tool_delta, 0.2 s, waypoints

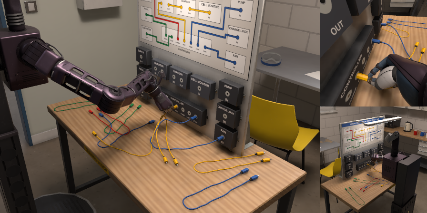R 51 665 1309, 32 75 58, 53 37 -76, 0, tips 13 35 103, 18 45 106, 6 36 59, -9 34 53, -17 33 48. Base. Camera 1568, 0 45 89, 100 0 0

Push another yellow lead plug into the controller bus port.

R504497506501500499500t500504499i498492497m500500498r500500498l500500498 B500500501
